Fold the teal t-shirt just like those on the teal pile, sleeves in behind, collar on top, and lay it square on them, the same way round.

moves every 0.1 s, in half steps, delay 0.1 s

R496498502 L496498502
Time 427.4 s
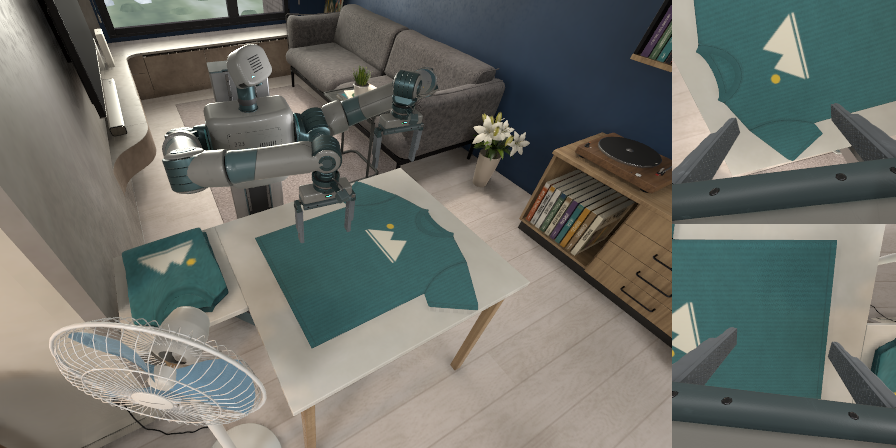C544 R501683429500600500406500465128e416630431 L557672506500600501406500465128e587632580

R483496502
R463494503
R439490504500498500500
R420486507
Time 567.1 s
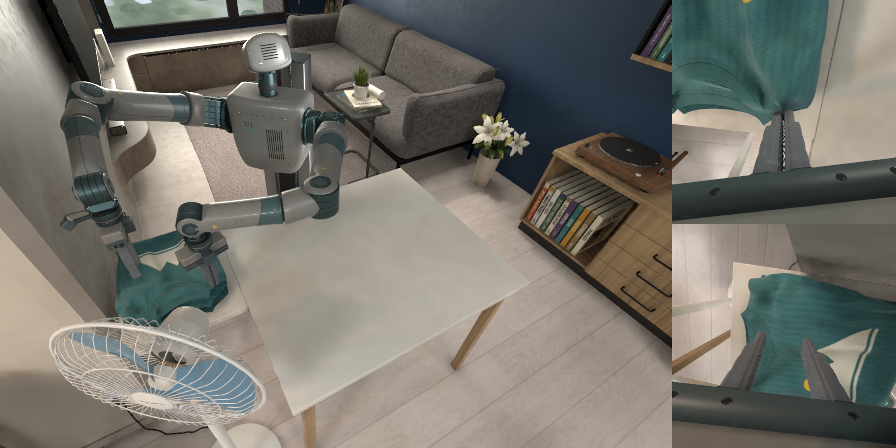C544 R366705412507599488453514587050e329621497 L416724416500600500571500570003e498656441

L508450547501480502500
L510450551503478501500
L508452552502478499500e513470504
L508466538502482499500e506474504
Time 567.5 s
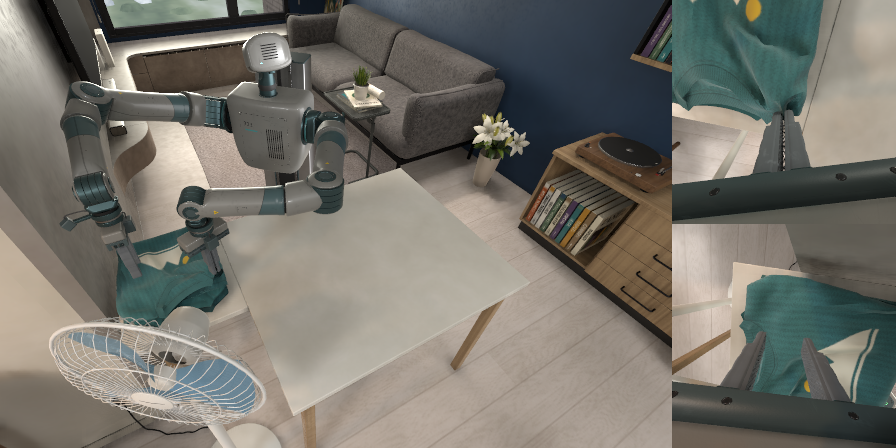C544 R366705412507599488453514587050e329621497 L417716423499600500564501577003e501651442

L506482524e504484503
Le498494501
L502496504
hold
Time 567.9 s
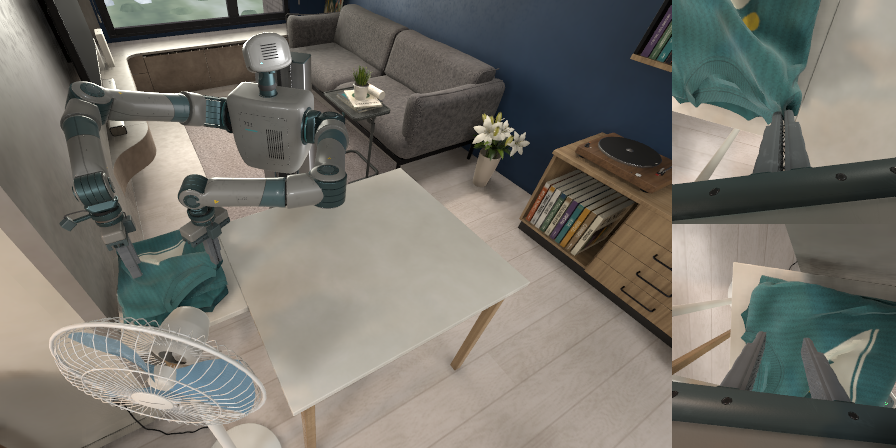C544 R366705412507599488453514587050e329621497 L418712427500600500558500582003e502648442

hold
hold
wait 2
R501496502500498500500 L505484522500490500500
R503494501500496500500 L509470545500482500500
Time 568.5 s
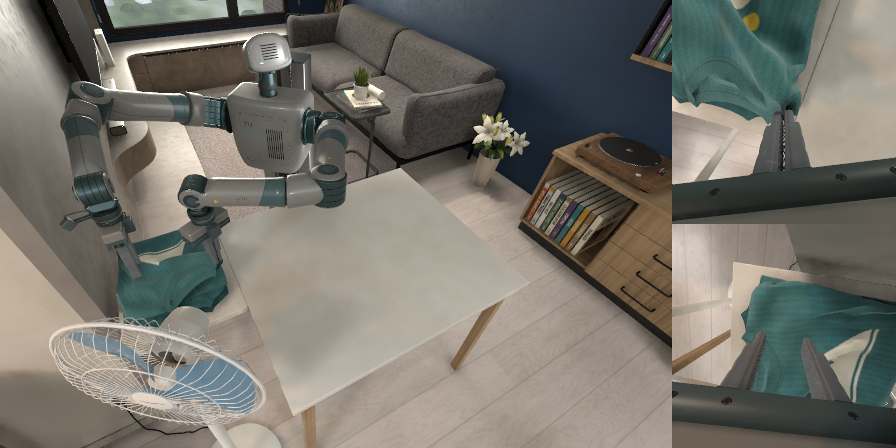C544 R366705412507599488453514587050e329621497 L418712427500600500557500582003e502647442

R504492503501492502500 L514456567498472501500
R505492502499488503500 L518452580500466500500
R508492503499484503500 L520452588500462500500
R509494500499482503500 L522454592502458499500
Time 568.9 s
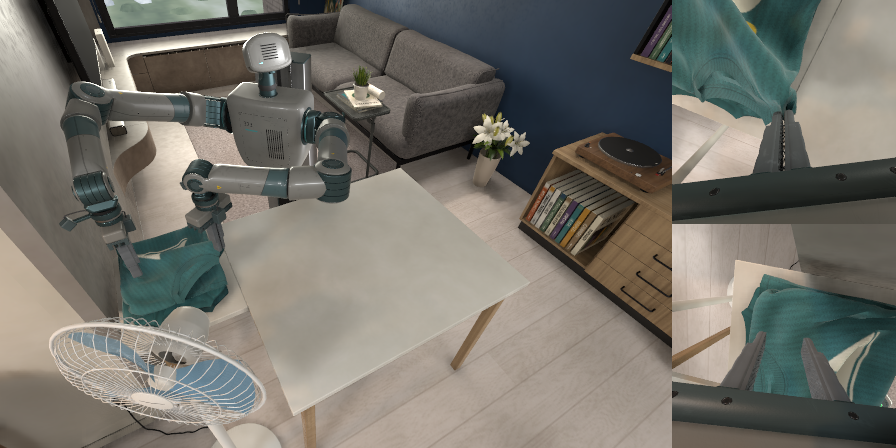C544 R367704412506599488449513585050e329621497 L420706437500600499545501589003e505643443

R512496501501482502500 L523454594502458499500
R512496501502480504500 L521458595502456499500e514458511
R514498502502478504500 L521464595503458501500e511458512
R517498503500474504500 L519472591503458501500
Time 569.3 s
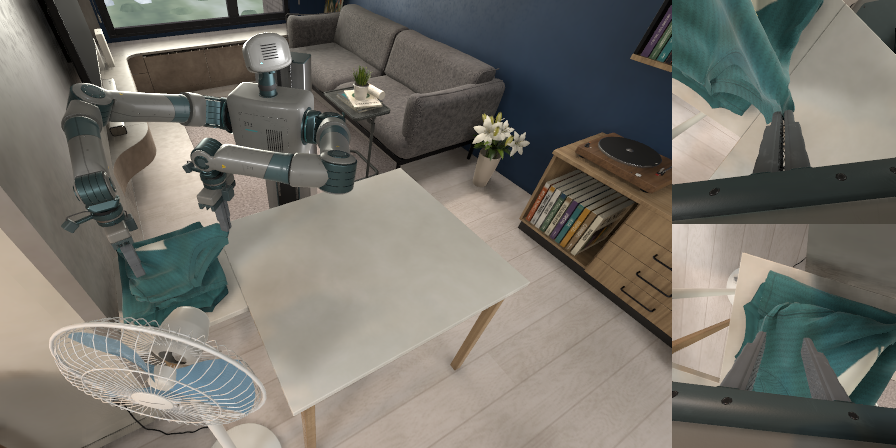C544 R368704411506599489440512579050e330621496 L423699452500600499523501597003e508637444

R524500503500470504500 L518478585503460501500
R530500505500464504500 L517482581502462499500
R537502506501460506500 L515484578502464499500
R540502509501458506500 L514486576502464499500
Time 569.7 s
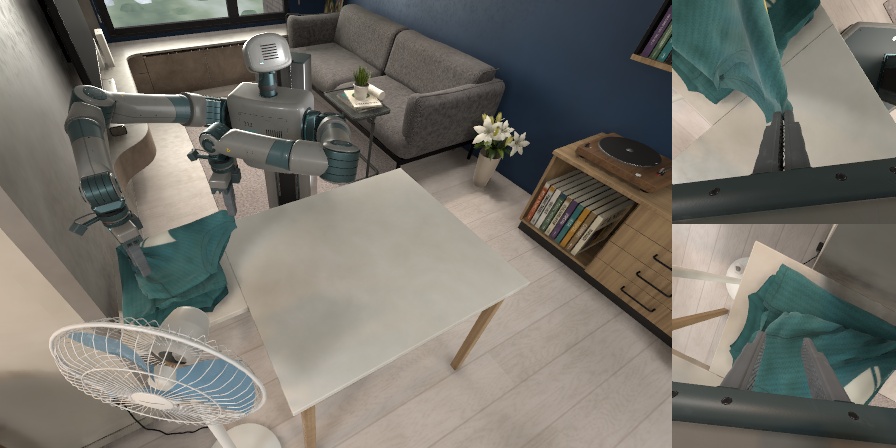C544 R372704412506599491427511568050e332622495 L426696465500600499501501600003e509631446

R546504510503454505500e529506478 L513486574502464499500
R550502510503452505500 L513488574502464499500
R552504509503452505500 L512490572503466501500
R551504512501454506500 L511490571503466501500
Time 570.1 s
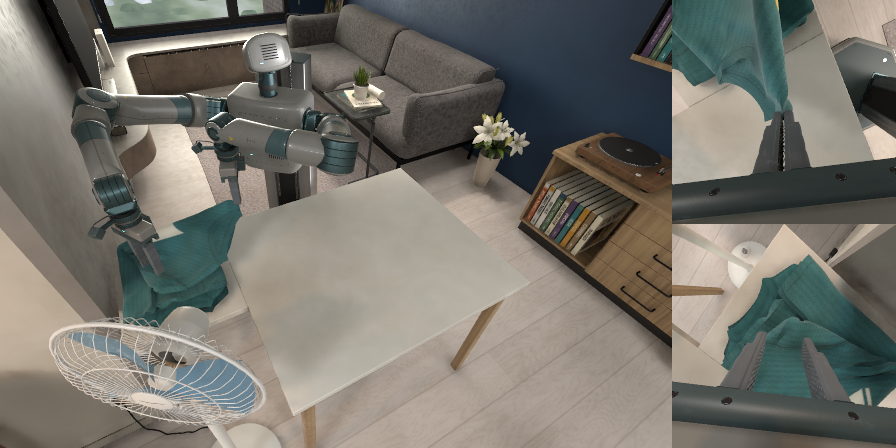C544 R379705413504600493412507547050e335623492 L428694476500600499481501598003e508626448

R549506513503456505500 L512492568503466501500e491468513
R548506514503456505500 L510492569502466499500e488462515
R547506512502458504500 L509494567500466500500
R544508511502462504500 L508496561500470500500
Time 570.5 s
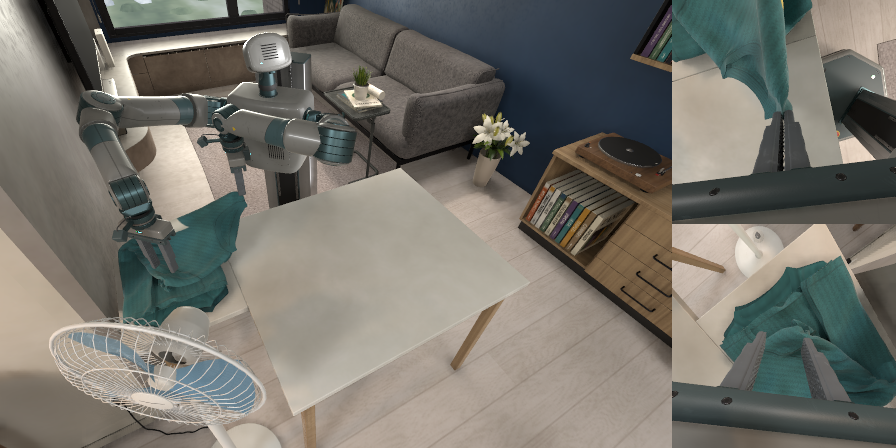C544 R386706415503600495403504524050e339623489 L429693487500600500463500593003e506620451

R530506510501474502500 L507498546500478500500
hold
hold
R503498501 L500498504
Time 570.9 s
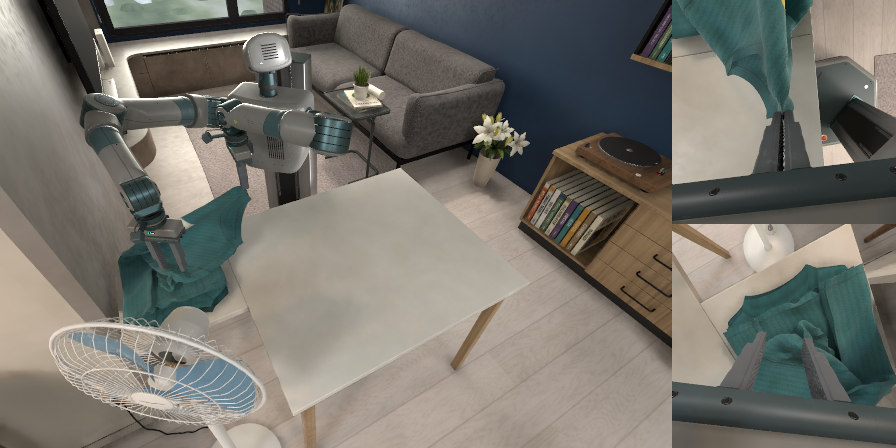C544 R391707416502600496401503510050e342625488 L430693494500600500452500588003e504615453

hold
hold
hold
hold
L499498503
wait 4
R520504508501486502500
R539512511502470504500
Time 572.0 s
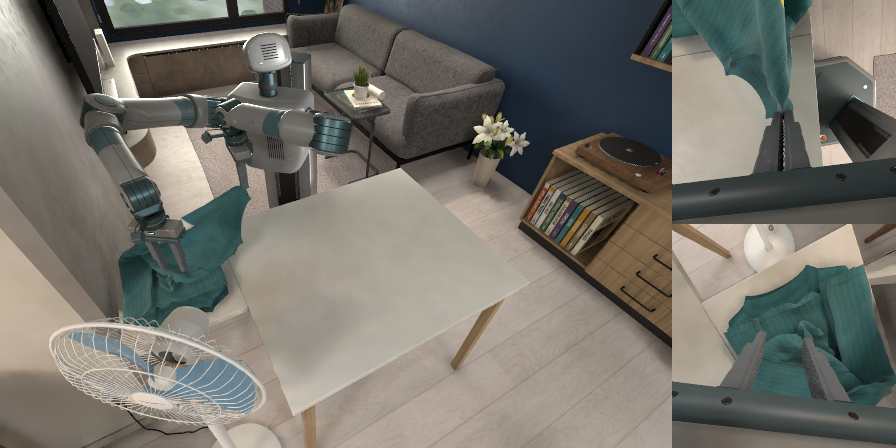C544 R391707416502600496401503510050e342625487 L430692494500600500452500588003e503615453

R555518515503460505500
R556522514503456505500
R556522512501458506500
R554524513500460504500e538514478
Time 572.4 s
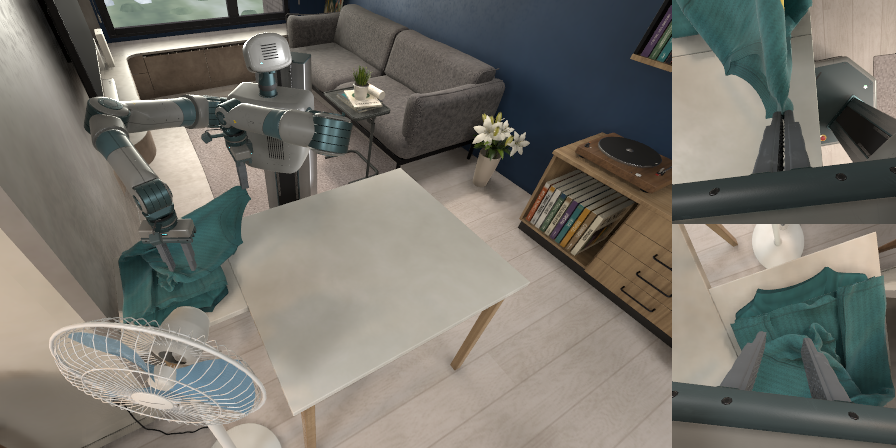C544 R398710417500600498400500492050e346626485 L430692494500600500452500588003e503615453

R549524513500464504500e537510481
R545526513502468504500
R540526513502474504500
R538528512501478502500
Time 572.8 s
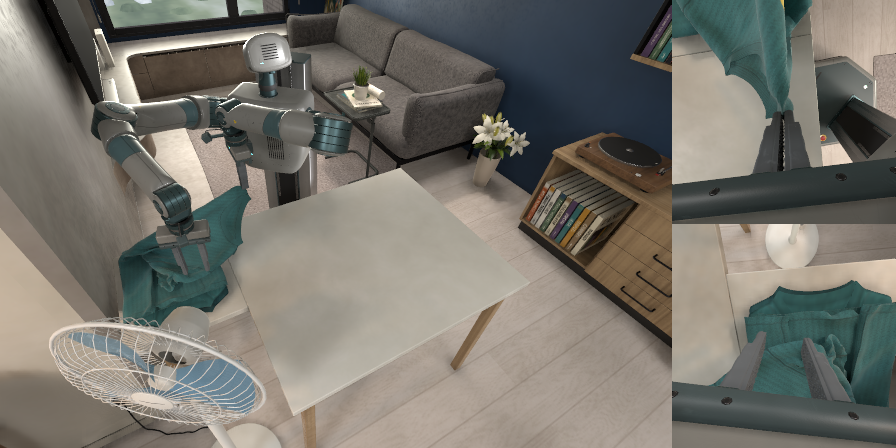C544 R406714419498600498404498472050e351628482 L430692494500600500452500588003e503615453

R533530512499480503500
R530530511499484503500
R530532511499486503500
R528534511499488503500
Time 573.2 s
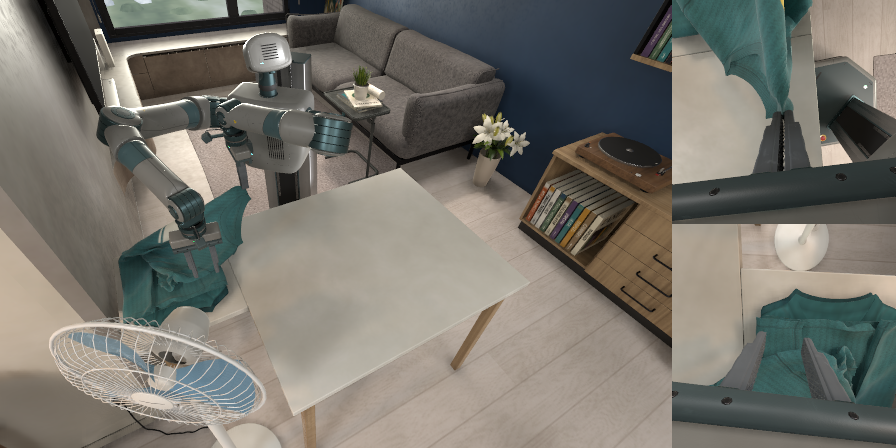C544 R411719421497600498408496461050e355630480 L430692494500600500452500588003e503615453

R525538510498488501500
R522538509498490501500
R518536509500492500500
R514532506
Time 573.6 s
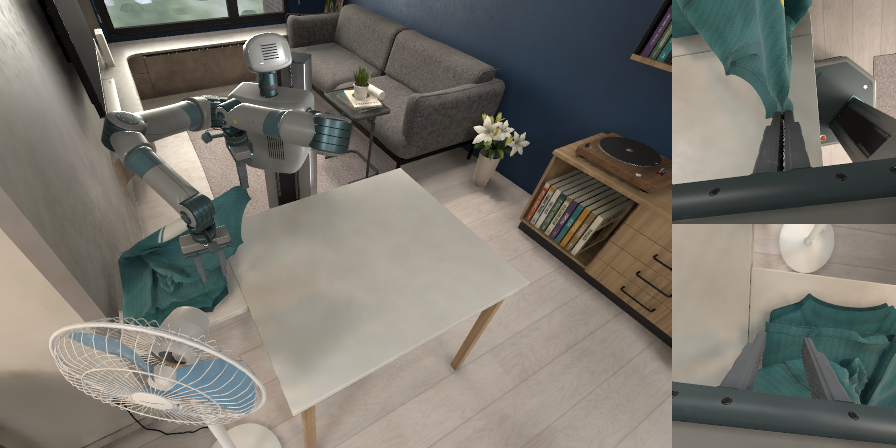C544 R416725422496600498411495455050e357633478 L430692494500600500452500588003e503615453

R507522505
R504512503500498500500
hold
hold
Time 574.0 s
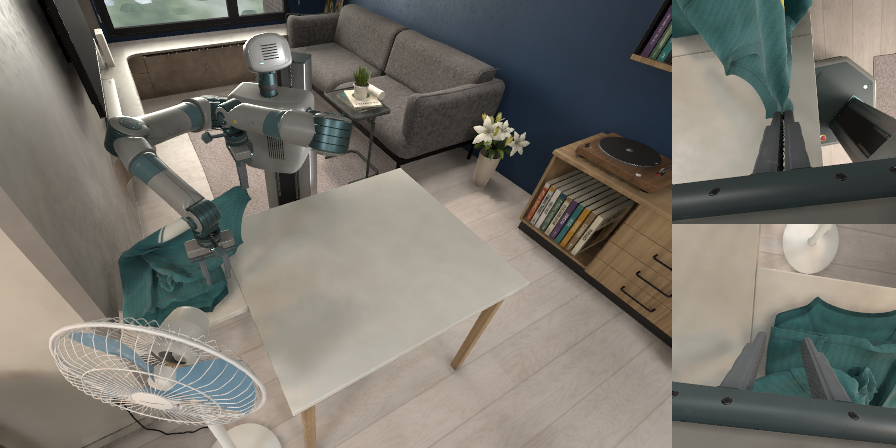C544 R417729422496600498412495453050e359636477 L430692494500600500452500588003e503615453

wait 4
R498498501
hold
hold
R497508504
R498520505
R498528505
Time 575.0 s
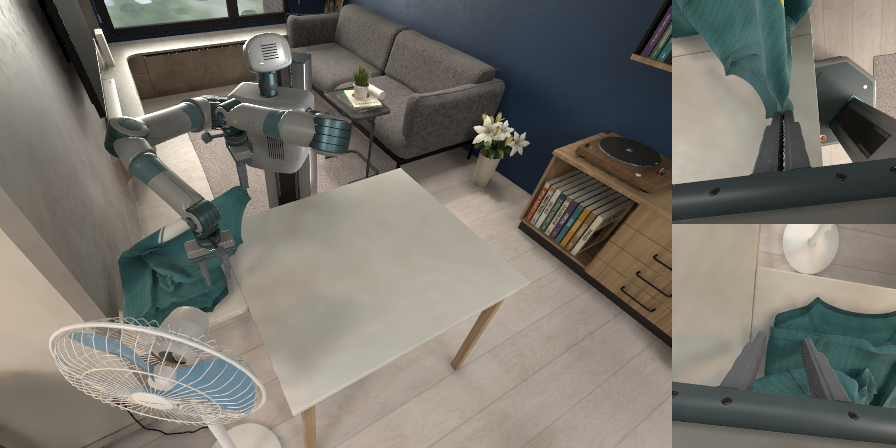C544 R417730422496600498412495452050e359636477 L430692494500600500452500588003e503615453

R499526503
R501520502
R501514502
hold
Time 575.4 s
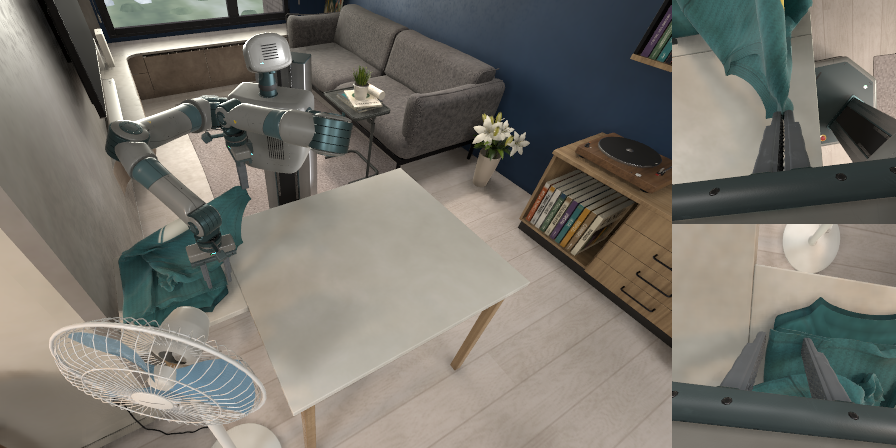C544 R417734423496600498412495452050e358638476 L430692494500600500452500588003e503615453

hold
hold
R501502502500500500494
R499502503
hold
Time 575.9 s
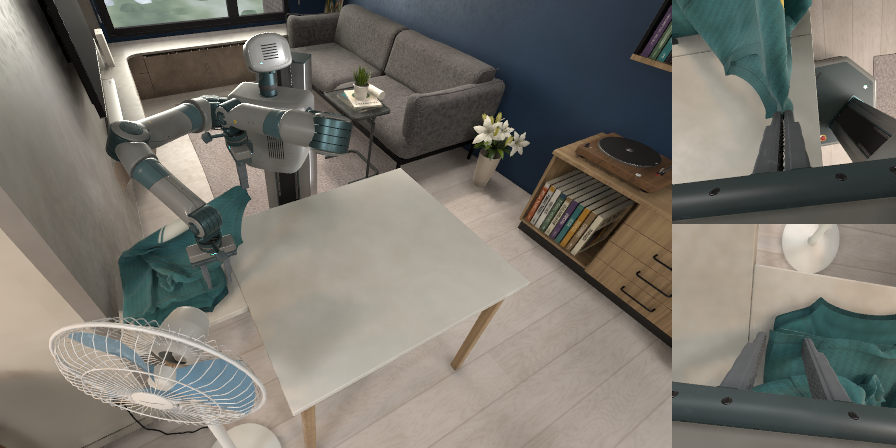C544 R417734422495600498412495453045e359639476 L430692494500600500452500588003e503615453

hold
hold
R501502502500500500492
hold
hold
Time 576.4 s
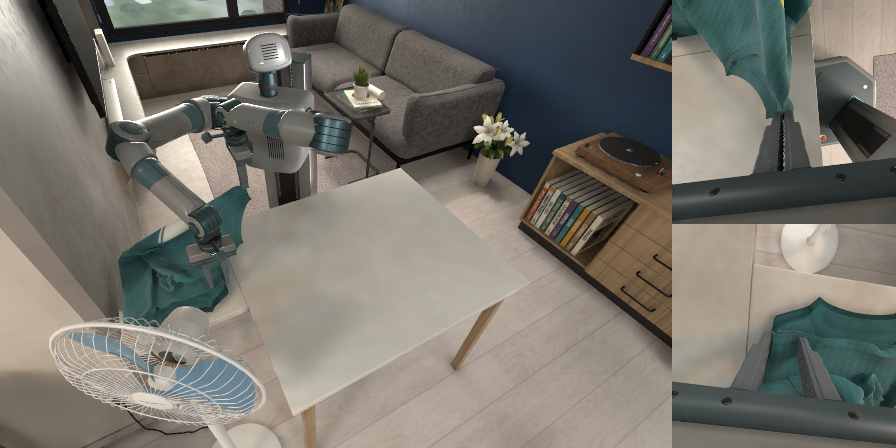C544 R417734422495600497412494453037e359639476 L430692494500600500452500588003e503615453

hold
R502502504501500497494
R499502503
hold
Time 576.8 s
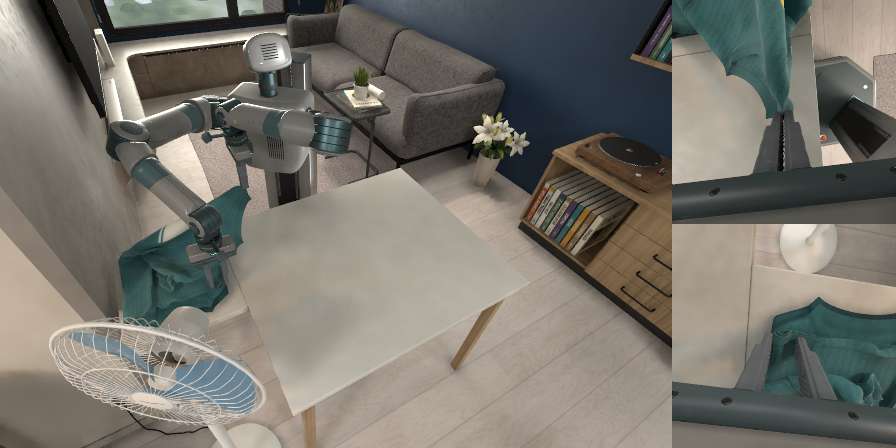C544 R417734422495600497412494453031e359639476 L430692494500600500452500588003e503615453

hold
hold
R502504504502500499494
hold
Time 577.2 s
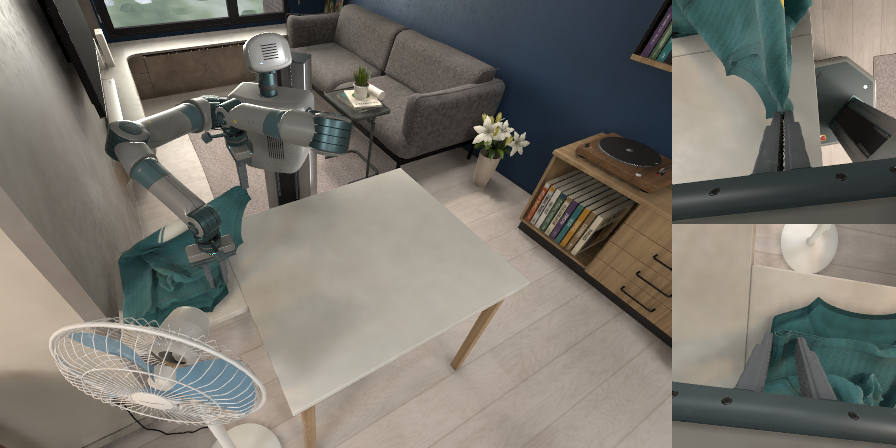C544 R416734422495600497412495453031e358639476 L430692494500600500452500588003e503615453

R502504504
hold
R502504504500498500493
Re504502498
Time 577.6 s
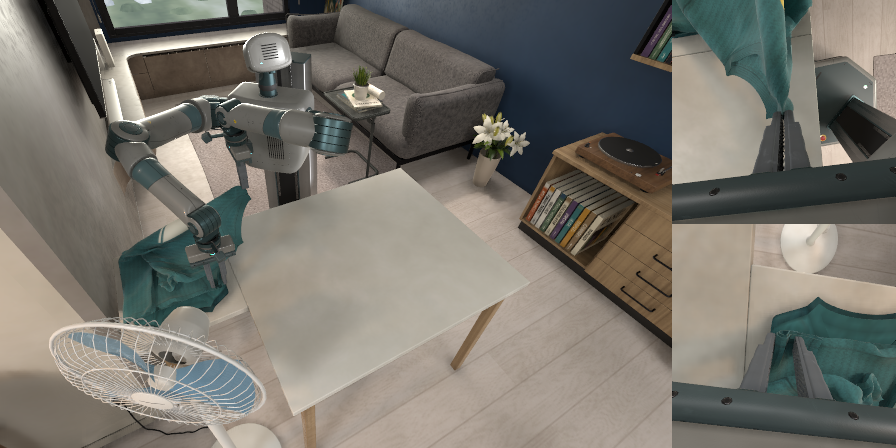C544 R416734422495600497412495453020e358639476 L430692494500600500452500588003e503615453

R502504504
R502504504502500499500
hold
hold
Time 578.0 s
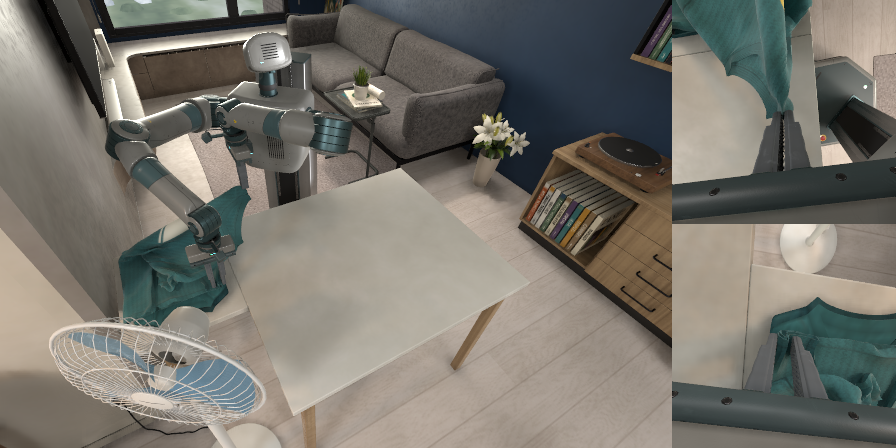C544 R416734422495600497412494453020e359638476 L430692494500600500452500588003e503615453

hold
hold
R502504504501500497493
hold
hold
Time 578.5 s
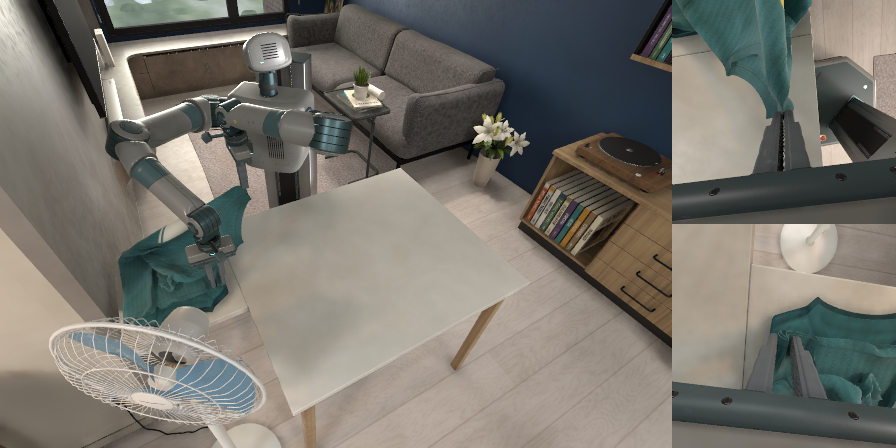C544 R416734422495600497412494453014e359638476 L430692494500600500452500588003e503615453

R502504504
R502504504500500500494
R499504503
R499504503500500500495
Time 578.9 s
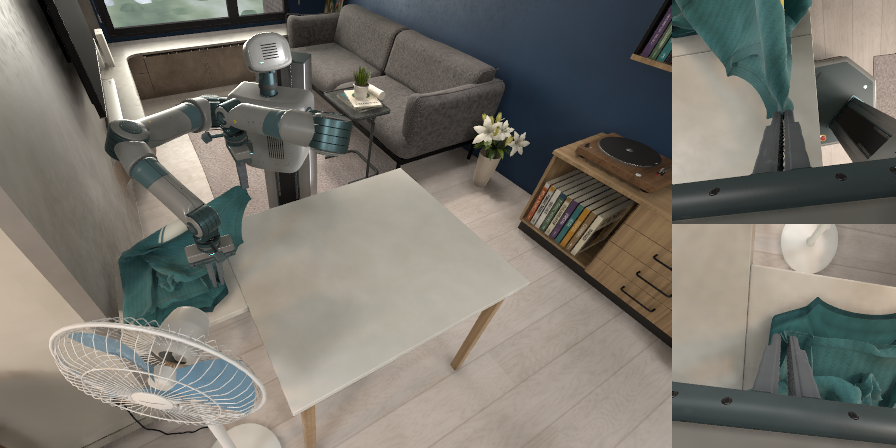C544 R416734422496600497412495453010e358638476 L430692494500600500452500588003e503615453

R499504503502500499495
hold
R498504501
hold
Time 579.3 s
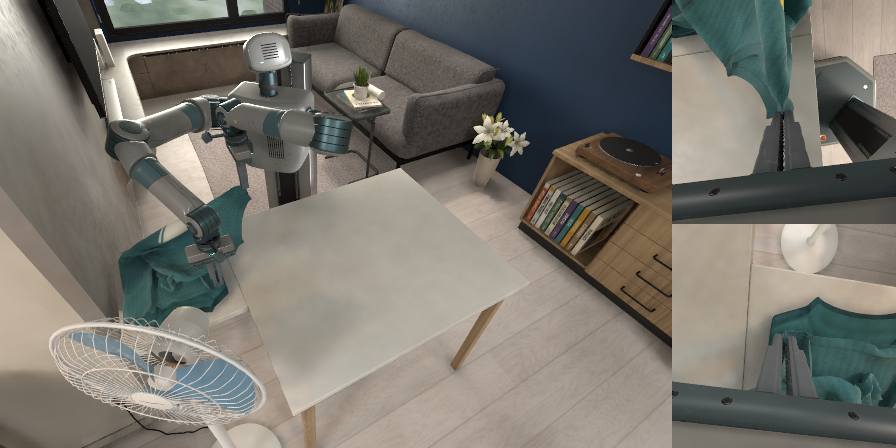C544 R416734422496600497412495453006e358638476 L430692494500600500452500588003e503615453

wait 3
R499494503 L502498499
R499482503500502500500 L503496496
R499472503501504497500 L505494493
R499464503501508497490 L509492491500502500500
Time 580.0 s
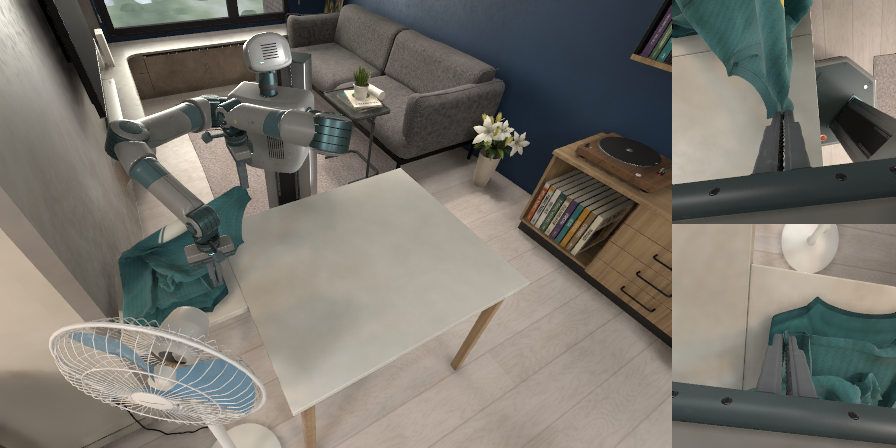C544 R416734422496600498412495453006e358638476 L430692494500600500452500588003e504615453

R500460504501510497500 L510492488
R500458504499512498500 L513492486500502500500
R500458504499514498500 L517492485500502500500
R498456505502516499500 L522490482500504500500
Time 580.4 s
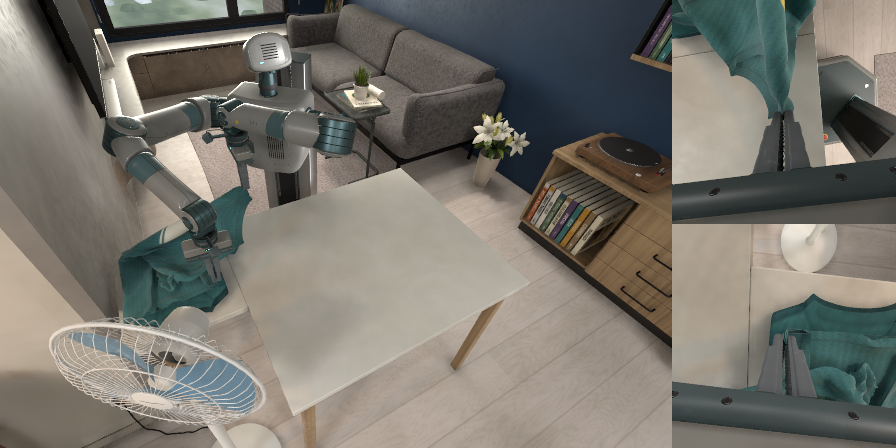C544 R416728422497600498410497457005e357635478 L432691491500600500453500588003e506615453

R496456506502520499500e502476508 L529488478
R494452505502526499500e501472511 L536486475499504498500
R490450507499532498500e497468513 L544486471497506499500
R488450508501536497500 L552484469496506497500
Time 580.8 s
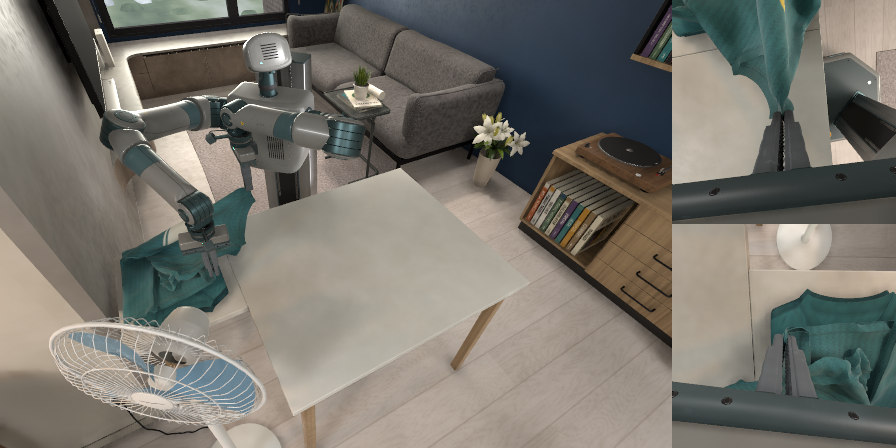C544 R415721423497600499406497467005e356631479 L436690488500600500455500589003e512617453

R485448510501540497500 L559484466496506497500
R483450511502542499500 L565482465496506497500
R480448510502544499500 L569482463496508497500
R481450512502546499500 L572482461495508496500
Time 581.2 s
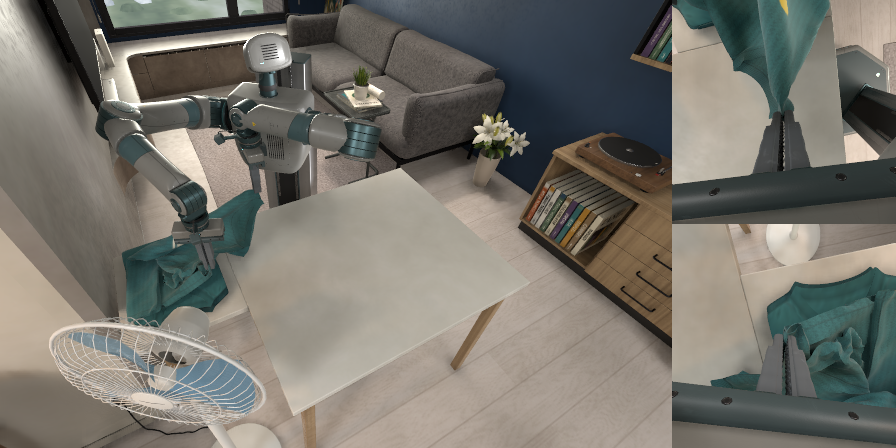C544 R413713424498600499401498487005e355625482 L445687482501600499458501591003e523618453

R480450513500548500500 L574482460495508496500
R478450514500550500500e490464521 L575482462495508496500e582516519
R477452512499550498500e490464521 L575484462496508497500e583518523
R477454512501548497500 L576484464496508497500
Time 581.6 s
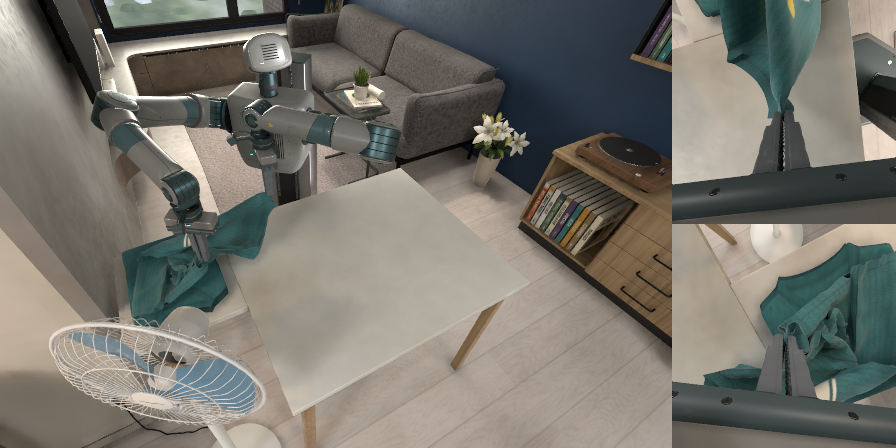C544 R410706425499600500401499513005e353620485 L456685476502600497462504593003e536621456

R477458512501546497500 L575486462496508497500
R477460512501544497500 L571488464495508496500
R476464510499544498500 L570492465494508496500
R476464510499542498500 L567492468495508498500
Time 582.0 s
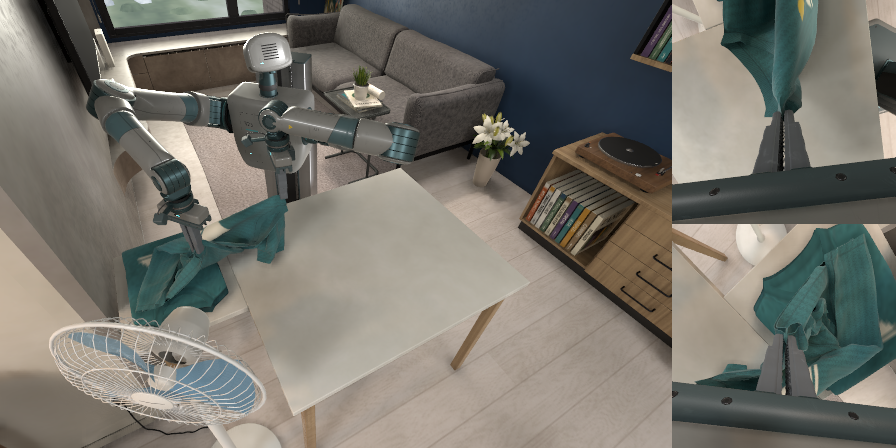C544 R407699427500600500407500538005e350614489 L468683470503600495467505594003e549624460

R474466511498542496500 L568492470495508498500
R474468511498542496500 L568492470496508497500
R472468512496542497500e484472526 L570494469496508497500
R472470512496540497500 L570494469495508498500
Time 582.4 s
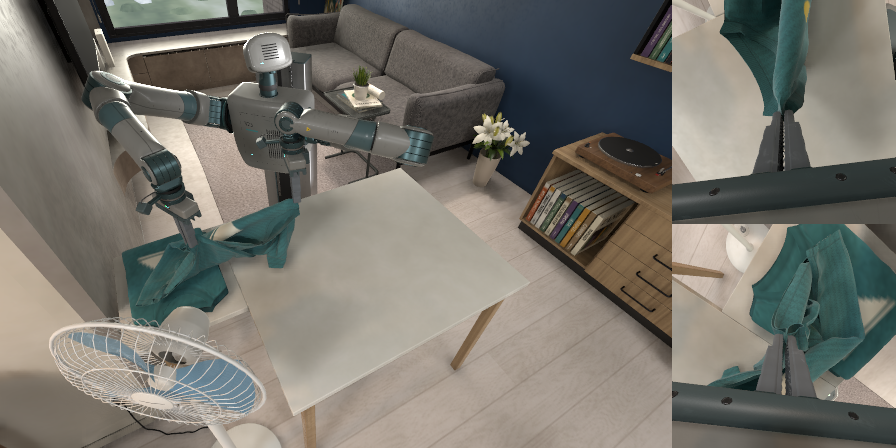C544 R403694428501600499419502558005e347610492 L479682464503600493471508595003e560629465

R470468511495540498500 L570494469495508498500
R470470511494540496500 L570492471495510498500
R468470512494542496500 L572492470495510498500e559526542
R465472511494542496500 L572494470495510498500
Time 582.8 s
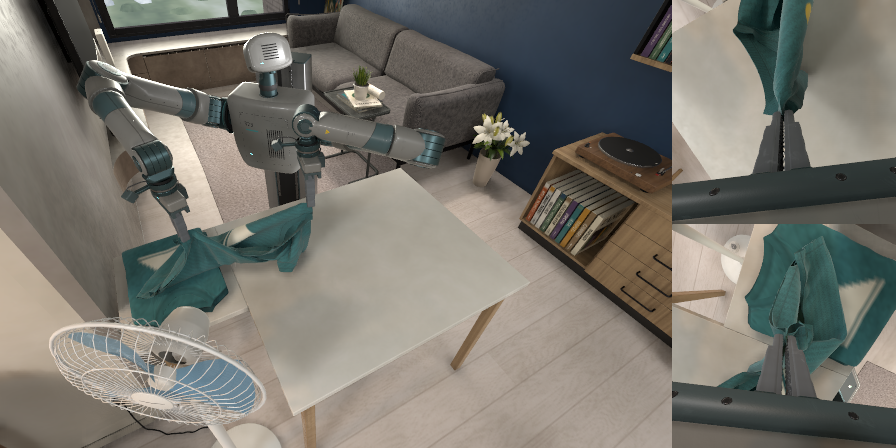C544 R398689429502600496434504575005e344606497 L490681459503599490476510597003e570634470

R465474511494542496500 L572494470495510498500
R465474511494542496500 L573496472495510498500
R463476512493542495500 L575494471495510498500
R461476511491542496500e481474537 L575496471495510498500
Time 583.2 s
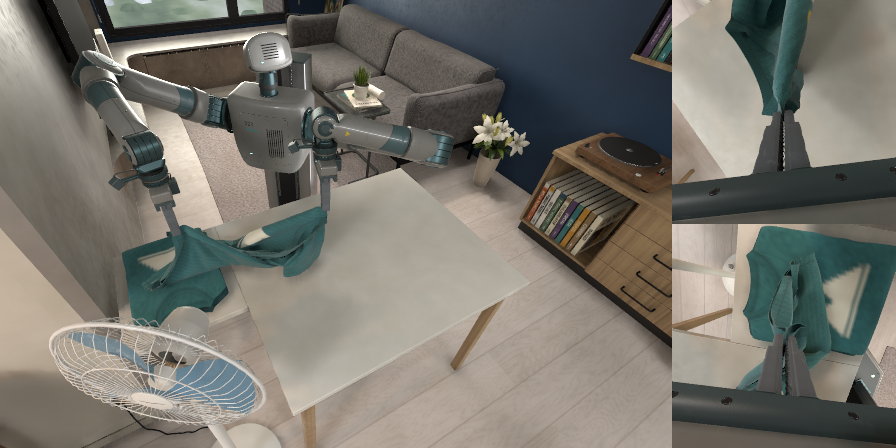C544 R393685431503600492453508588005e340601503 L502681454502599488481512597003e580638478

R461478511491542496500e481476537 L575496471495510498500
R461478511492542497500e477484534 L576496473495510498500
R459480512492542497500e467498528 L578496472493510499500
R459482512492540497500 L574496474493510499500
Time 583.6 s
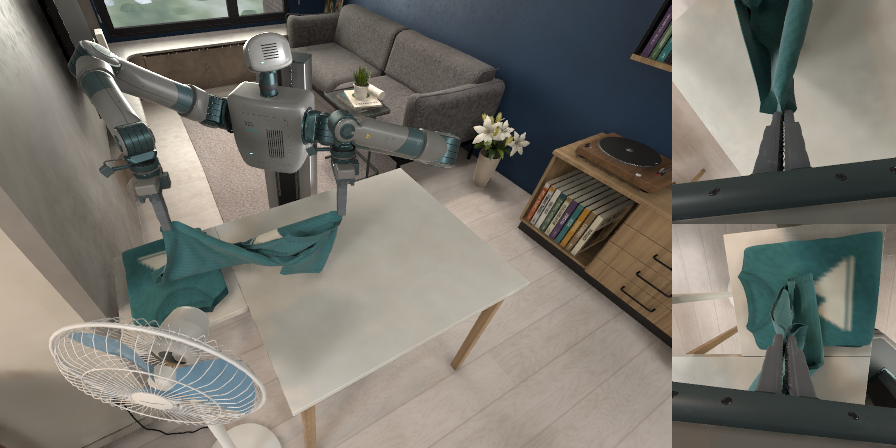C544 R387682432503599487475513596005e337597509 L514680449502599485487515598003e587644485

R469488509494528496500 L554496482
L529496492497504499500
hold
R496498502
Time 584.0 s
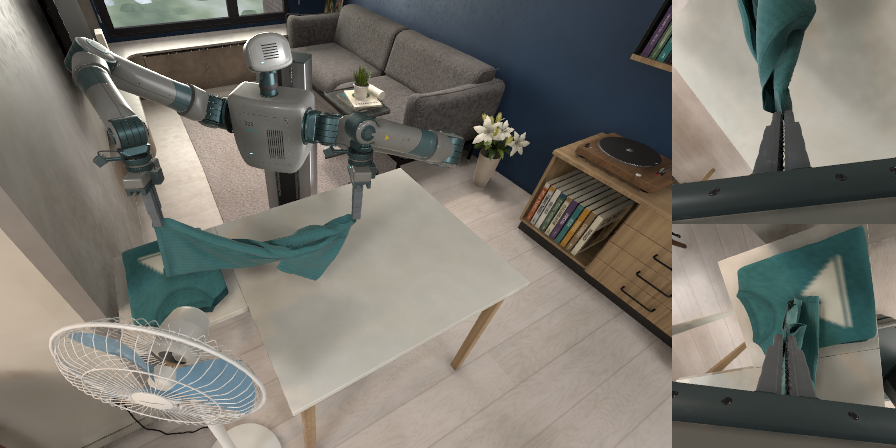C544 R382680433502599483492517598005e332597513 L524680445501598483491517598003e593648491

R499498503500502500500
hold
hold
hold
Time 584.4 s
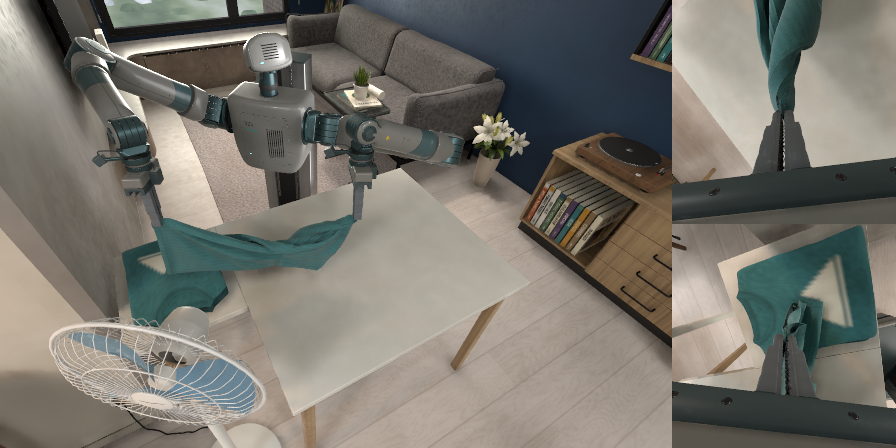C544 R382680433502599483493517598005e332597513 L524680445501598483492517598003e593648492

hold
R496498502
L496496502
hold
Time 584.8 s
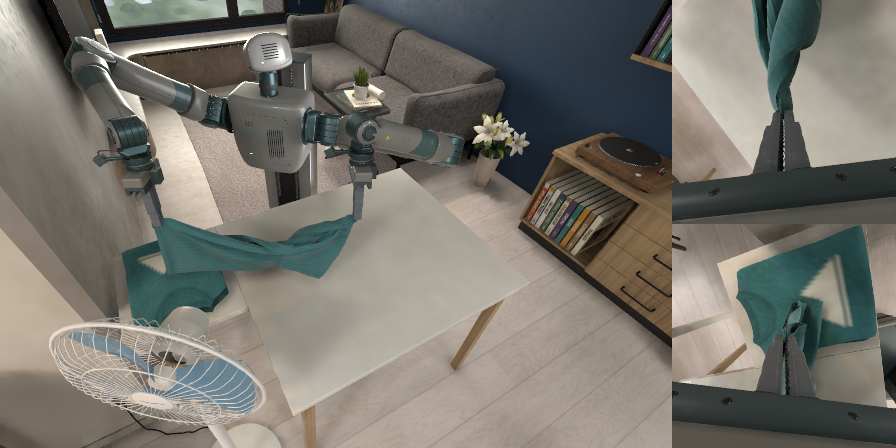C544 R382680433502599483493517598005e332597513 L524680445501598483492517598003e593648492

hold
hold
hold
hold
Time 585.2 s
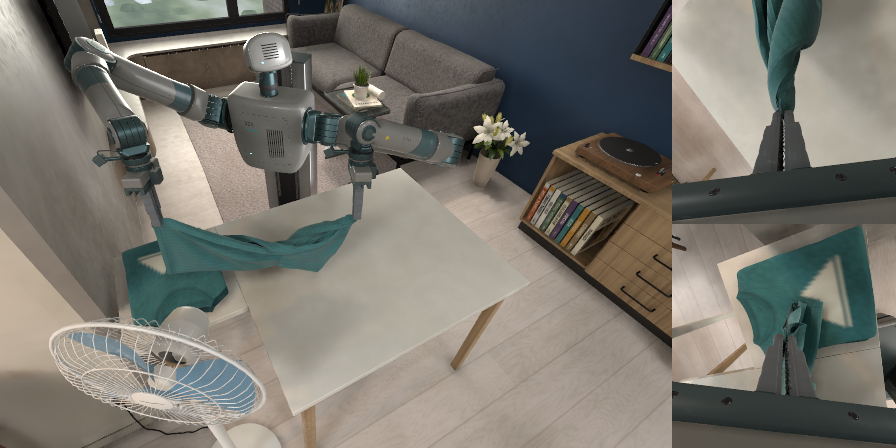C544 R382680433502599483493517598005e332597513 L524680445501598483492517598003e593647491

hold
hold
hold
hold
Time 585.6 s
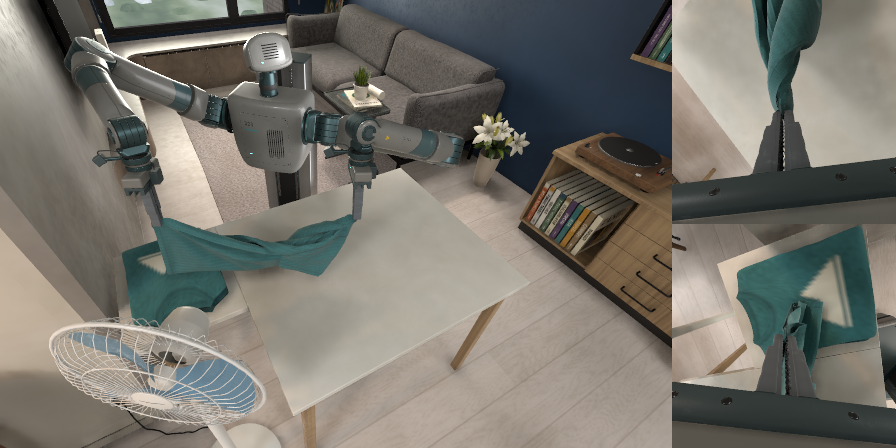C544 R382680433502599483493517598005e332597513 L524680445501598483492517598003e593647491

hold
hold
hold
hold
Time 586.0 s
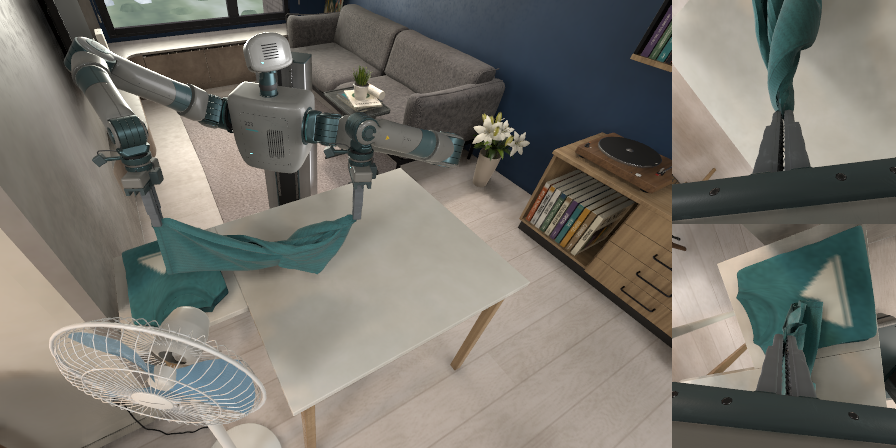C544 R382680433502599483493517598005e332597513 L524680445501598483492517598003e593648491

hold
hold
hold
hold
hold
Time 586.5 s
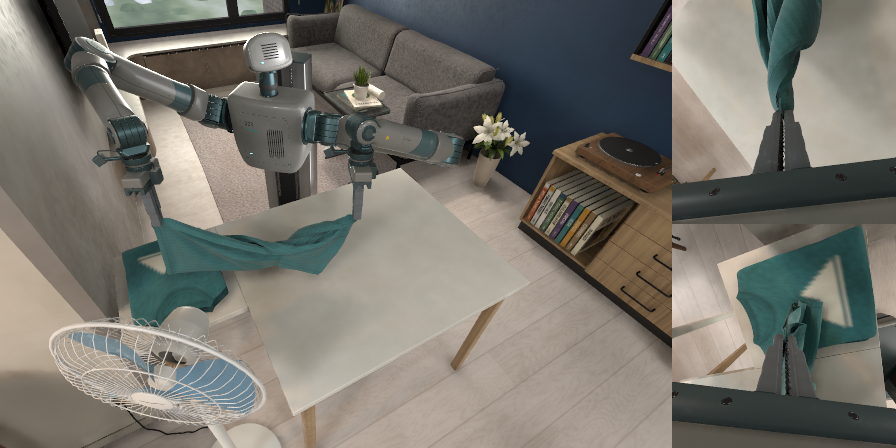C544 R382680433502599483493517598005e332597513 L524680445501598483492517598003e593648491

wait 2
R497492504 L499492503
R497484504e501488497 L499482503e500482500
R497472504e501476497 L499470503e500470500
R499460503e502462495 L497460504e500458500
R499452503e502454495 L497450504e499452498
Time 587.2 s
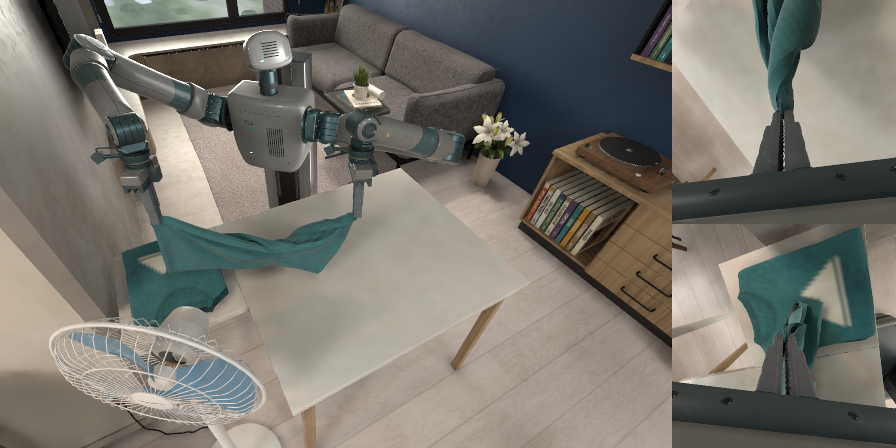C544 R382677433502599483493517598005e332595513 L524677445501598483492517598003e593645492

R499442503e503448496 L499440503e498444496
R499432503e502444499 L499430503e495440496
R497430504e502444499 L499430503e495440496
R497434504e501446497 L499434503e497442495
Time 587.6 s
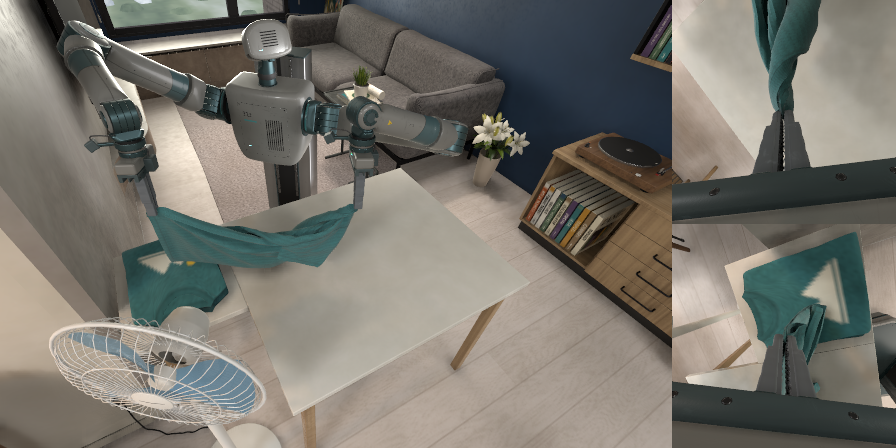C544 R382668433502599483493517598005e332587513 L524668445501599483492517598003e593637492

R497440504e501446497 L499438503e498444496
R499442503e502446495 L499440503e498444496
R499440503e502444495 L499440503e499442498
R499438503e502444495 L499438503e499440498
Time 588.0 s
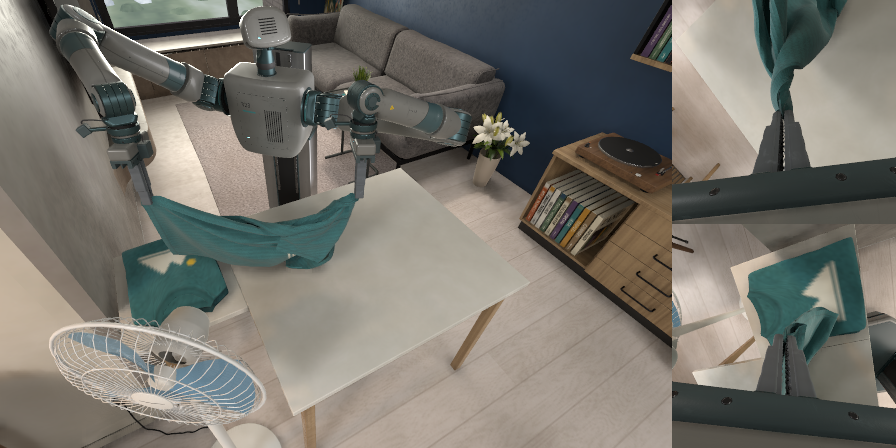C544 R382659433502599483493517598005e332578514 L524659445501598483492517598003e592628491

R499440503e502444495 L497440504e499442498
R497440504e503444496 L497438504e499442498
R497442504e503446496 L497440504e498444496
R497444504e503448496 L499442503e499444498
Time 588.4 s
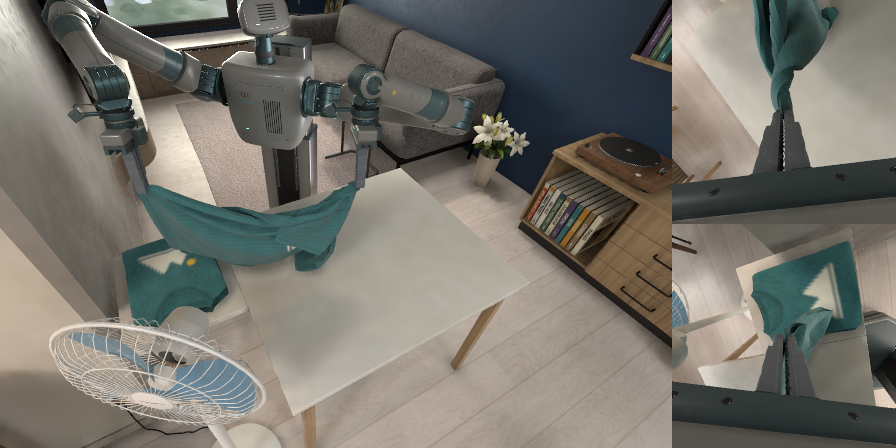C544 R382649433502599483493517598005e332569514 L524649445501598483492517598003e592619491

R499444503e502450495 L499444503e499446498
R499446503e502450495 L499446503e499446498
R499446503e502450495 L499446503e499448498
R497446504e502450495 L499446503e498448496
